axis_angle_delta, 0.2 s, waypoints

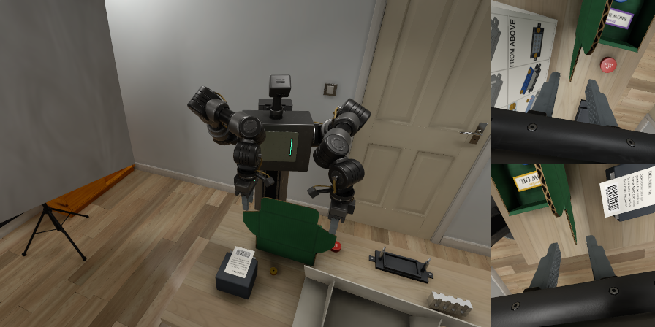R 543 -109 236, 0 0 -100, 95 -30 0, 35. L 633 177 234, 0 0 -100, -95 30 0, 35. Base. Camera 1244 -62 871, -83 -6 -55, -7 100 -1

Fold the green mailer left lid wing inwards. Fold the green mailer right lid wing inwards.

right position: 0.1 0.0 -0.1; rotation: -0.50 -0.63 0.60 0.1
left position: 0.1 0.0 -0.1
base: 0.0 0.0 0.0
